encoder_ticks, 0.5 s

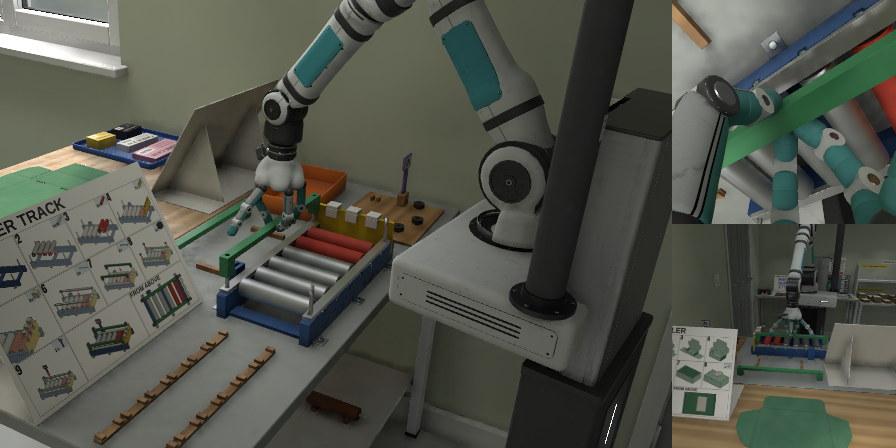R joints 1 30 112 1 37 169, 562 -2 124, 3 1 -100, -98 -17 -4, 14, tips 0 -16 145, 111 -36 130, 7 13 145, -8 13 145, -112 -36 129. Torso joints 692. Base. Camera -289 1046 756, 51 -75 -42, -81 -58 7
2054,2385,3317,2057,2467,3969,14,0,-16,145,111,-36,130,7,13,145,-8,13,145,-112,-36,129,692,0,0,2048

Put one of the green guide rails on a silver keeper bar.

2054,2418,3318,2058,2432,3968,0,0,12,125,111,-36,130,-3,-11,127,2,-9,129,-112,-37,129,692,0,0,2048
